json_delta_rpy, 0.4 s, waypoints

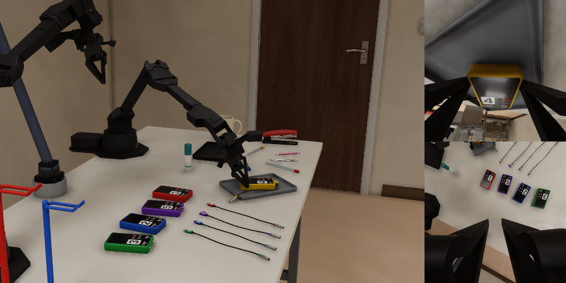R 223 -114 382, 15 22 -96, 35 -92 -16, 18. L 585 179 25, 49 4 -87, -13 99 -3, 65. Camera 744 -1435 611, -16 95 -27, 98 17 2

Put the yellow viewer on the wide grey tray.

{"right": {"position": {"x": 0.1, "y": 0.1, "z": 0.0}}, "left": {"position": {"x": 0.1, "y": -0.1, "z": -0.7}}}
